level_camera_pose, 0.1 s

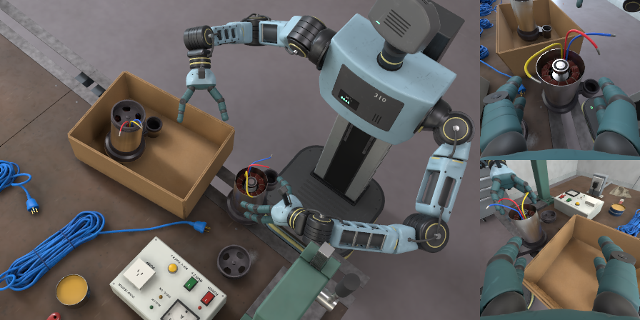R -12 1276 839, 8 50 -86, -100 0 -9, 112, tips 19 -64 132, 19 64 131, -19 64 132, -19 -64 132. L 165 1328 618, -51 56 65, 79 0 62, 112, tips 18 64 131, 19 -64 131, -19 -64 131, -19 64 131. Camera 1506, 6 87 48, 100 -7 0
R497819460508550414400500491112t500500500i500500500m500500500r500500500 L541832405449556565579500562112t500500500i500500500m500500500r500500500

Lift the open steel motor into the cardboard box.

R510816448515549414402500482111t500501500 L541832405449555566579500562112r500500501
